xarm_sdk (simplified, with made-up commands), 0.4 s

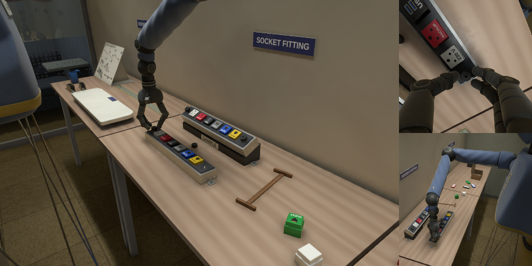R 614 144 861, 1 0 -100, -77 64 0, 26, tips 0 -25 177, 15 24 178, -15 23 178. Base. Camera 92 -992 1396, 51 75 -43, 82 -58 -4
arm.set_servo_cartesian([613.5, 144.3, 860.6, -179.8, 0.2, -129.7])
arm.set_gripper_position(143)
arm.move_thumb(0.0, -24.8, 176.8)
arm.move_index(15.2, 23.6, 177.9)
arm.move_middle(-15.2, 23.3, 177.8)
base.move(0.0, 0.0, 0.0)

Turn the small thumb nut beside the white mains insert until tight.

arm.set_servo_cartesian([613.6, 146.2, 861.0, -179.8, 0.1, -81.9])
arm.set_gripper_position(147)
arm.move_thumb(0.0, -25.0, 176.9)
arm.move_index(15.2, 24.1, 177.4)
arm.move_middle(-15.2, 22.6, 177.8)
base.move(0.0, -0.1, 0.0)
